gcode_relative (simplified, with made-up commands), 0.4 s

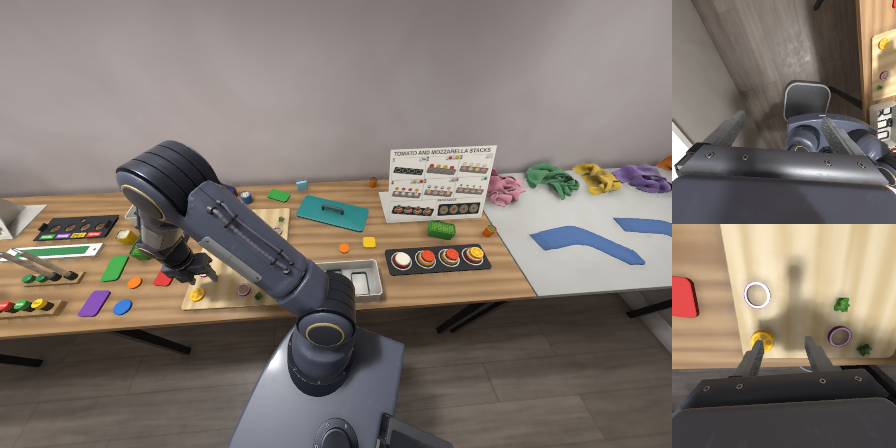R 499 -211 848, -1 0 -100, -88 -47 1, 59. L 335 271 1249, 0 0 -100, 0 -100 0, 110. Base. Head -70 52. Camera -2 -71 1523, 21 -58 -79, -94 -34 0

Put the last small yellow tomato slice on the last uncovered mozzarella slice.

T1 G91 G1 X26.2 Y33.6 Z-35.6 A0.0 B-0.1 C0.4 S58.6
T2 G91 G1 X0.1 Y0.3 Z-0.1
